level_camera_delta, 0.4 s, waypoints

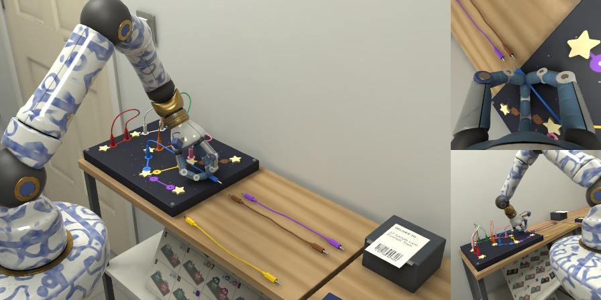R -58 745 1174, 46 82 -34, -67 57 48, 5, tips 0 -10 132, 8 4 133, -11 5 133. Base. Camera 788, -1 50 87, 100 2 0

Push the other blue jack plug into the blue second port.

R500472500500501500495t500506496i488494490m512494490 B500500500
